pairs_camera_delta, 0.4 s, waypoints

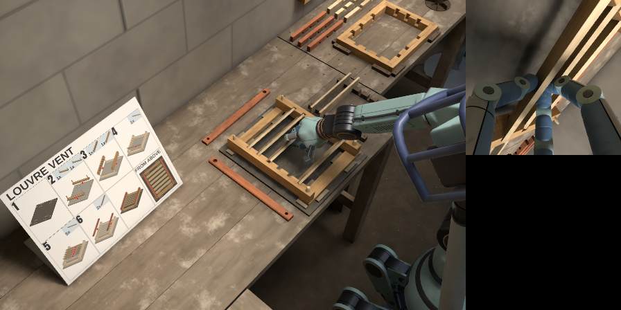R 176 -50 1568, -48 13 87, -56 -81 -19, 4, tips 0 -15 147, 7 4 147, -5 4 147. Base. Camera 1260, 0 -62 -78

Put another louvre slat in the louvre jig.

position x=-5 y=+3 z=+10 rotation rx=+0.0 ry=+0.2 rz=+0.3 grip=-4 thumb thumb_x=+0 thumb_y=+5 thumb_z=-2 index index_x=-5 index_y=-3 index_z=-3 middle middle_x=+6 middle_y=-4 middle_z=-4 | base forward=+0 left=+0 turn_left=+0.0
